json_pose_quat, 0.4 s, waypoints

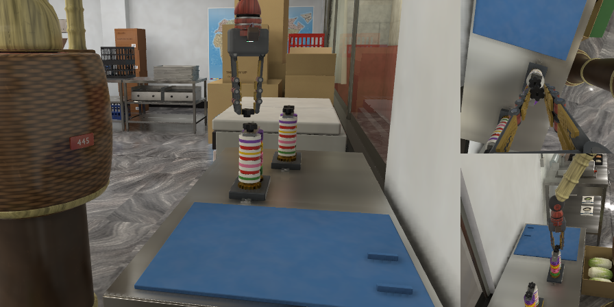R 435 313 225, 0 0 -100, -76 -65 0, 32. Base. Camera 935 -570 361, -51 82 -25, 85 53 0
{"arm": {"position": [0.435, 0.313, 0.225], "rotation": [0.001, 0.907, -0.421, 0.001], "gripper": 0.032}, "base": [0.000, 0.000, 0.000]}

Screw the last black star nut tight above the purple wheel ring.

{"arm": {"position": [0.417, 0.355, 0.222], "rotation": [-0.001, 0.959, -0.284, 0.002], "gripper": 0.000}, "base": [0.000, 0.000, -0.001]}
